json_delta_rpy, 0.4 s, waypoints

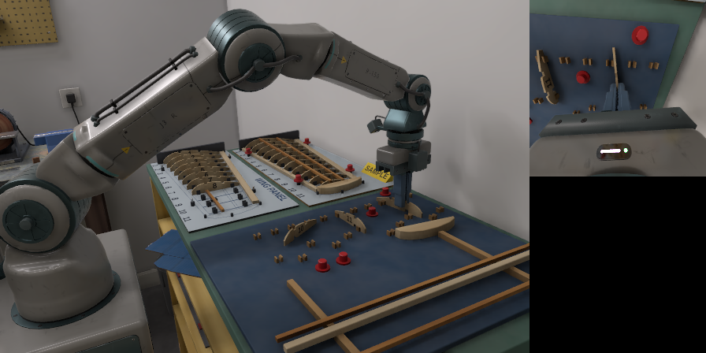R 712 -34 32, 0 0 -100, 99 16 0, 2. Base. Camera 161 -663 387, 34 88 -34, 92 -39 -7

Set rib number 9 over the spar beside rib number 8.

{"arm": {"position": {"x": -3.3, "y": 2.8, "z": 22.1}, "rotation": {"roll": 0.0, "pitch": 0.0, "yaw": -1.2}, "grip": 0.00}}
